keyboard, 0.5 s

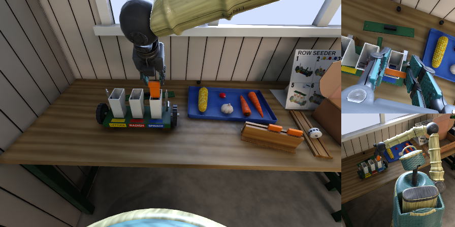R -58 263 483, 1 84 54, 100 1 -3, 41. Base. Camera 494, 0 67 74, 100 0 0

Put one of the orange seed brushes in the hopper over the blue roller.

> f10 x10
